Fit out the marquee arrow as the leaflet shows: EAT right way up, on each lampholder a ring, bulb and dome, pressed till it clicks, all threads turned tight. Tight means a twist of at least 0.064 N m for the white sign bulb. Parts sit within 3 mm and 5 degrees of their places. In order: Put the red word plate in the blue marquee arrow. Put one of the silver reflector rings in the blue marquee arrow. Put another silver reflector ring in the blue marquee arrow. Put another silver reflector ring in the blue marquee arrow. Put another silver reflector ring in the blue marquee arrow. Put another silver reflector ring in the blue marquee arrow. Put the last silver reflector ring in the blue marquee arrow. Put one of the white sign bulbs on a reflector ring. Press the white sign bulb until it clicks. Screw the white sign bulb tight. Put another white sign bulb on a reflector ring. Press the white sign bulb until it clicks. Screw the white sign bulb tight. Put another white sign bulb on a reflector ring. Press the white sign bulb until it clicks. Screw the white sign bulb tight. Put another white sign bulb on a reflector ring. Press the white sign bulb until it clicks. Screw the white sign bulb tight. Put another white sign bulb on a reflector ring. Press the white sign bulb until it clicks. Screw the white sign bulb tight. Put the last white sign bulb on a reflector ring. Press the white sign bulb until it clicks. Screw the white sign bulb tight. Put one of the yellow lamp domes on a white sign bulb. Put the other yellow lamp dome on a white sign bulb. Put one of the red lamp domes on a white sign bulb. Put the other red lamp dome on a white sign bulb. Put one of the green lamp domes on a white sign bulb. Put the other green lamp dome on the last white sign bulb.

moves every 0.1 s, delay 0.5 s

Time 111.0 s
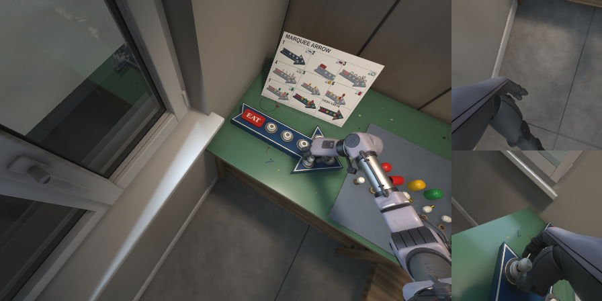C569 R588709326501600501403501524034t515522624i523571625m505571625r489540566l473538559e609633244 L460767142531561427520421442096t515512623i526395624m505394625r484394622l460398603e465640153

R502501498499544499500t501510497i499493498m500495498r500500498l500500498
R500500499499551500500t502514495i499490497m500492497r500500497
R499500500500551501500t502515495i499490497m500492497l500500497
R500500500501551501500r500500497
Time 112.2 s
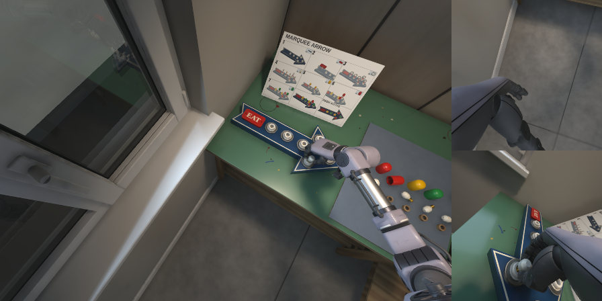C569 R588709326500600499439501580017t515531623i522564625m505563624r489540560l473538555e610635233 L459767142531561427520421443096t515512623i526395624m505394625r484394622l460398603e465640153

R500499502500551499500
R500500502500552499500
R500499502500552499500m500494498r500501499l500501499
R500499502500552499500
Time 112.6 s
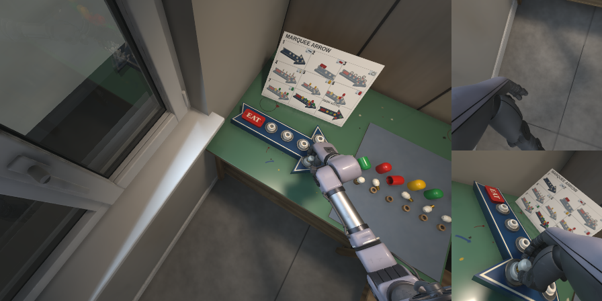C569 R587709326499600499510501599017t515531624i522564625m505563624r488541557l473539553e597643223 L459766142531561427520421443096t515512623i526395624m505394625r484394622l460398603e465640154

R501500502500553499500
R501499502499552499500
R501499502499552499500
R501499501499552499500
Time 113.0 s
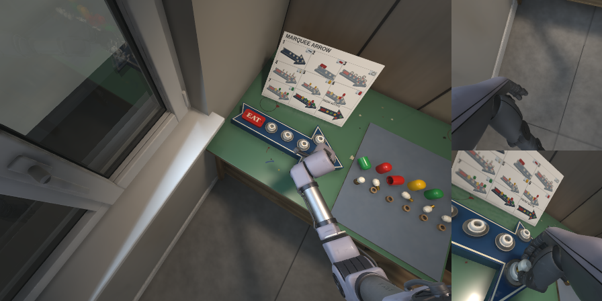C569 R587709326499600500575501566017t515530624i522563625m505562624r488542556l472539551e579649227 L459766142530561427520421443096t515512623i526395624m505394625r484394622l460398603e465640154

R501499501499551499500
R501499501499551500500
R501499501499552500500t501507498i500496499m500497499
R501499501499552500500t500499500i500501500m500499500
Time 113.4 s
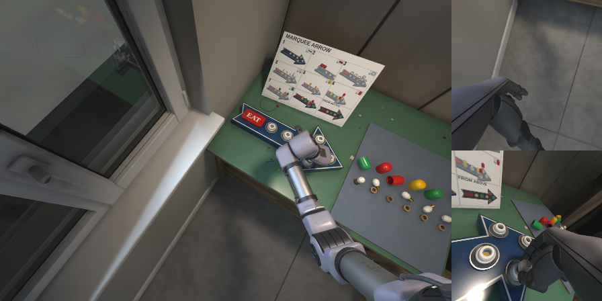C569 R587709326499600501600501495017t514530624i522563625m505562624r488543556l472540551e567648244 L459766142531561427520421443096t515512623i526395624m505394625r484394622l460398603e465640154

R501499500499538500500m500501500
R501499500499518500500t501499500i500501500
Ri500501500m500501500
Rt501499500i500502500m500501500
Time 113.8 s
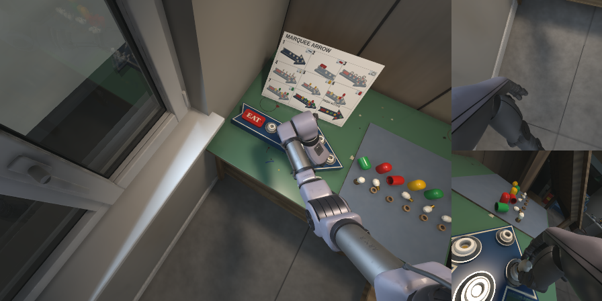C569 R588709326500600501569501427017t514530624i522563625m505563625r488543556l472540551e564641264 L459767142531561427520421442096t515512623i526395624m505394625r484394622l460398603e465640153

Rt500495500i501506500m500506500r500500501l500500501
Rt501494500m500506500r500499505l500499504
Rt501496500r500497506
Ri500502500r500498507l500499504
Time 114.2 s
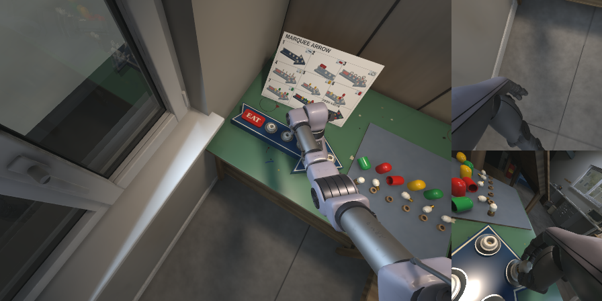C569 R588709326501600500531500405021t513528624i522564625m505564625r488543556l472540551e566634276 L459767142531561427520421443096t515512623i526395624m505394625r484394622l460398603e465640153

R500500501500487500500r500499505l500499504
R500500501500466500500t500500501r500500504l500499504
R498501499500453500500l500499503
R498501498500448500500l500499502
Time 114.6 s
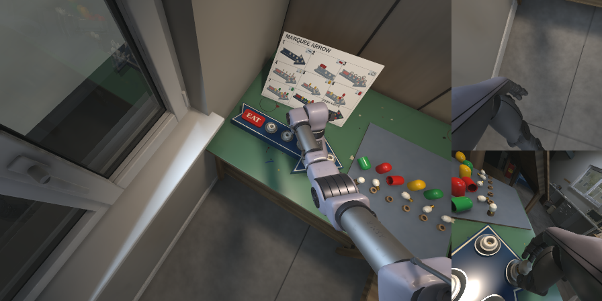C569 R588709326500600500531500405032t514523624i523570625m505570625r488542559l472540553e566634276 L459767142531561427520421443096t515512623i526395624m505394625r484394622l460398603e465640153

R499500499500449500500
R500500500501448500500
R499500500501447500500
R499500499501448499500
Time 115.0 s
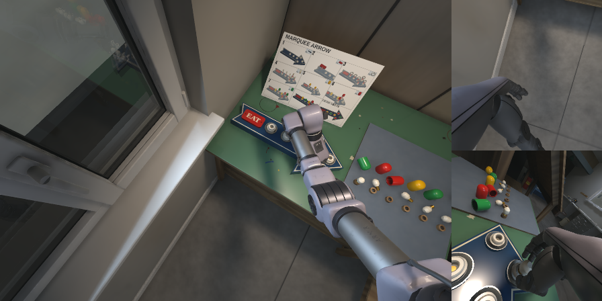C569 R588709327500600500560500420033t515522624i523571625m505571625r489540565l473538558e565637272 L459767142531561427520421442096t515512623i526395624m505394625r484394622l460398603e465640153

R499500499501448500500
R500500499501448500500
R501500500501448500500
R500500499501448500500
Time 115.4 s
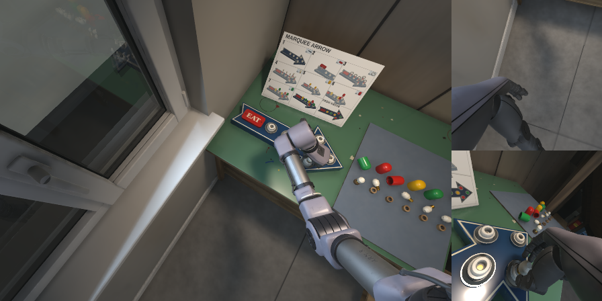C569 R588709326499600500599501483033t515523625i523571625m505571625r489540566l473537559e565646253 L459767142531561427520421443096t515512623i526395624m505394625r484394622l460398603e465640153

R500500499501447501500
R500499499501448501500
R500499500501449501500
R500499500500448501500
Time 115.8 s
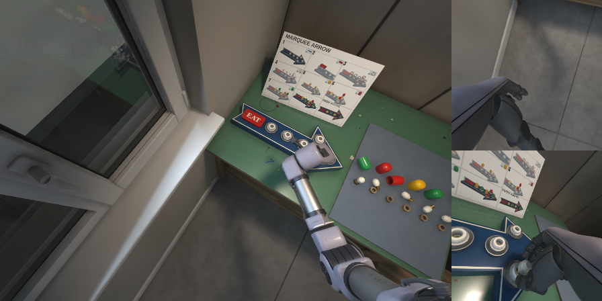C569 R587709326500600499583500556033t515523625i523571625m505571625r489540566l473537559e572650233 L459766142531561427520421443096t515512623i526395624m505394625r484394622l460398603e465640153

R501499500500448501500
R501499500500449501500
R501499500500450502500
R500499500500449502500
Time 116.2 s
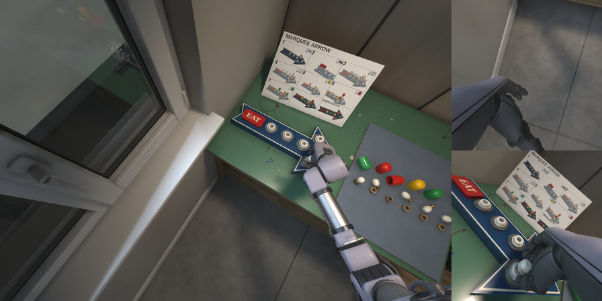C569 R587709326501600500521500598033t515523625i523571625m505571625r489540566l473537559e588646223 L460766142531561427520421443096t515512623i526395624m505394625r484394622l460398603e465640154

R500498501500448501500
R500498501499447501500
R500498501499447501500
R500498501499447501500
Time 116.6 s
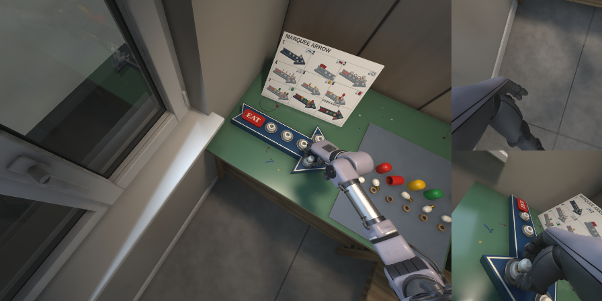C569 R587710326502600500448501585033t515523625i523571625m505571625r489540566l473537559e605638227 L459767142531561427520421443096t515512623i526395624m505394625r484394622l460398603e465640153

R500499501498448501500
R499499501498448500500
R499499500499449500500t500505500i500497500m500497500
R499499500499448500500t500506500i499494500m500494500
